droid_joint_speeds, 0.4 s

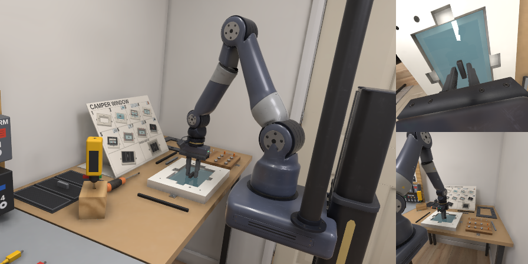R joints 15 39 114 0 27 -106, 381 -83 33, 0 0 -100, 100 2 0, 24. Torso joints 532. Base. Camera -28 899 481, 37 -90 -25, -91 -40 11

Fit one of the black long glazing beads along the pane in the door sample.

[0.00, -0.11, 0.00, 0.00, 0.11, 0.08, 0.78, 0.000, 0.000, 0.000, 0.000]
